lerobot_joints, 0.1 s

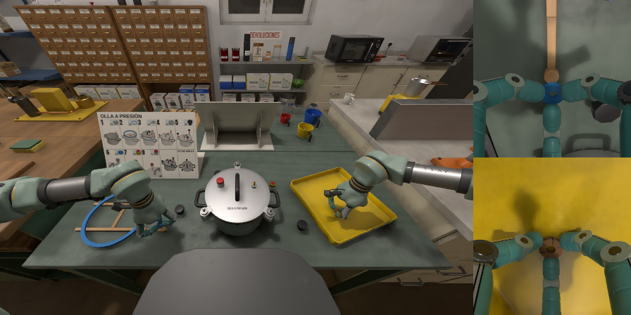R joints 99 66 -123 109 -116 78 -133, 418 -391 19, -1 1 -100, 90 -44 -1, 20, tips 0 -19 146, 15 9 146, -16 8 146. L joints 75 60 -89 134 -136 105 71, 350 257 47, 0 0 -100, 87 50 0, 17, tips 0 17 132, 14 -8 133, -13 -8 133. Torso joints 336. Base. Head 0 42. Camera 108 0 577, 74 0 -68, 0 -100 0
{"right_j1.pos": 99.4, "right_j2.pos": 66.4, "right_j3.pos": -122.7, "right_j4.pos": 109.3, "right_j5.pos": -116.2, "right_j6.pos": 77.9, "right_j7.pos": -133.2, "right_grip.pos": 14, "right_thumb_x.pos": 0.0, "right_thumb_y.pos": -19.1, "right_thumb_z.pos": 146.2, "right_index_x.pos": 14.6, "right_index_y.pos": 8.5, "right_index_z.pos": 146.2, "right_middle_x.pos": -15.8, "right_middle_y.pos": 7.9, "right_middle_z.pos": 146.3, "left_j1.pos": 75.3, "left_j2.pos": 59.8, "left_j3.pos": -89.0, "left_j4.pos": 133.8, "left_j5.pos": -136.4, "left_j6.pos": 104.6, "left_j7.pos": 71.5, "left_grip.pos": 12, "left_thumb_x.pos": 0.0, "left_thumb_y.pos": 17.2, "left_thumb_z.pos": 132.5, "left_index_x.pos": 14.4, "left_index_y.pos": -8.1, "left_index_z.pos": 132.5, "left_middle_x.pos": -13.2, "left_middle_y.pos": -7.8, "left_middle_z.pos": 132.7, "t1.pos": 336.2, "forward.pos": 0.0, "left.pos": 0.0, "turn_left.pos": 0.0, "pan.pos": 0.0, "tilt.pos": 42.3}

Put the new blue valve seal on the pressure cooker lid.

{"right_j1.pos": 99.1, "right_j2.pos": 66.7, "right_j3.pos": -122.4, "right_j4.pos": 109.7, "right_j5.pos": -116.8, "right_j6.pos": 77.6, "right_j7.pos": -131.2, "right_grip.pos": 11, "right_thumb_x.pos": 0.0, "right_thumb_y.pos": -18.1, "right_thumb_z.pos": 146.2, "right_index_x.pos": 13.6, "right_index_y.pos": 7.5, "right_index_z.pos": 146.2, "right_middle_x.pos": -14.8, "right_middle_y.pos": 7.9, "right_middle_z.pos": 146.3, "left_j1.pos": 77.3, "left_j2.pos": 59.3, "left_j3.pos": -88.1, "left_j4.pos": 134.4, "left_j5.pos": -134.9, "left_j6.pos": 106.5, "left_j7.pos": 71.3, "left_grip.pos": 1, "left_thumb_x.pos": 0.0, "left_thumb_y.pos": 13.5, "left_thumb_z.pos": 130.4, "left_index_x.pos": 9.3, "left_index_y.pos": -5.3, "left_index_z.pos": 129.6, "left_middle_x.pos": -8.0, "left_middle_y.pos": -4.8, "left_middle_z.pos": 129.6, "t1.pos": 336.2, "forward.pos": -0.1, "left.pos": 0.1, "turn_left.pos": 0.0, "pan.pos": -0.1, "tilt.pos": 42.3}
